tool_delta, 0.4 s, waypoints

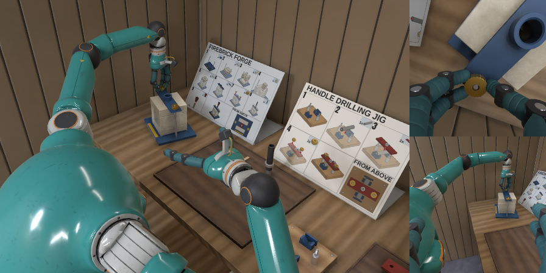R -14 533 738, -51 14 85, 86 1 51, 126, tips 0 -75 146, 12 74 147, -12 74 147. L -178 736 1421, 1 100 0, -47 0 -89, 18, tips 0 17 145, 12 -17 146, -12 -18 146. Base. Camera 895, 0 57 82, 100 0 0

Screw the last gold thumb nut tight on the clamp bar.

R500499500 L500500500500500505498t500501500i500499500m500499500 B500500500
